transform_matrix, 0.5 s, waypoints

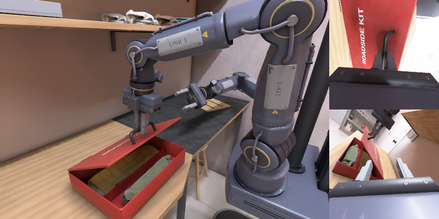R 405 77 212, 22 98 0, 68 -15 72, 59. L 391 353 200, 6 0 -100, -100 0 -6, 10. Base. Camera 56 736 471, 51 -77 -38, -83 -56 2
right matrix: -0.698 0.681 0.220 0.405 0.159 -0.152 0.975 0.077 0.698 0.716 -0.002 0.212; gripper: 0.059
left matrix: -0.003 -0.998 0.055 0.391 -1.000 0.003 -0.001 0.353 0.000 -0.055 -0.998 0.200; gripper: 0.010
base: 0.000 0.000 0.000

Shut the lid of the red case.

right matrix: -0.608 0.676 0.417 0.402 0.278 -0.310 0.909 0.022 0.744 0.668 0.000 0.224; gripper: 0.076
left matrix: -0.003 -0.958 0.286 0.367 -1.000 0.003 0.001 0.353 -0.002 -0.286 -0.958 0.160; gripper: 0.007
